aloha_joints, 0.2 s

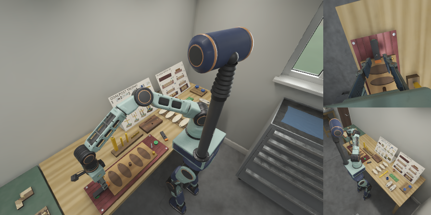R joints -47 60 41 71 -40 64 -2, 252 578 95, 1 0 -100, 100 6 1, 43. Torso joints 434. Base. Camera -229 624 942, 51 -56 -65, -74 -67 0
[-0.820, 1.044, 0.723, 1.232, -0.700, 1.110, -0.033, 0.31, 0.434, 0.000, 0.000, 0.000]

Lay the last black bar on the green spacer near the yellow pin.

[-0.700, 0.946, 0.793, 1.426, -0.723, 1.075, -0.138, 0.32, 0.434, 0.000, 0.000, 0.000]
